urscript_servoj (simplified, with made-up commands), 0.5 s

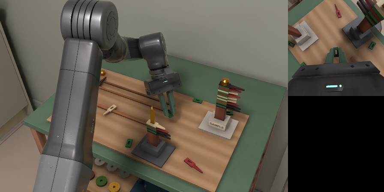R joints -3 55 69 -18 79 -34, 596 -103 894, -34 -32 -88, -69 72 0, 15. Torso joints 447. Base. Camera -165 -300 1655, 70 26 -66, 31 -95 -4
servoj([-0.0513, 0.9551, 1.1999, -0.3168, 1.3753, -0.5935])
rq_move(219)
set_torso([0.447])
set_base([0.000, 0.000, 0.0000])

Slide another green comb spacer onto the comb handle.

servoj([-0.1232, 0.5912, 1.4915, -0.4317, 1.3400, -0.8960])
rq_move(255)
